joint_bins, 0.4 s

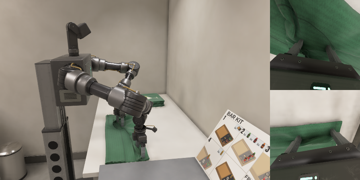R joints 78 38 -108 110 -69 -18 -29, 432 -259 818, 0 0 -100, 16 -99 0, 100. L joints 84 9 -125 125 -63 -25 45, 320 123 820, 0 0 -100, 39 -92 0, 80. Torso joints 783. Base. Camera 314 -1234 1470, 9 96 -27, 100 -10 -2

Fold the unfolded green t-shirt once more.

129 132 128 142 125 124 140 232 130 119 128 138 123 125 141 185 128 128 128 128
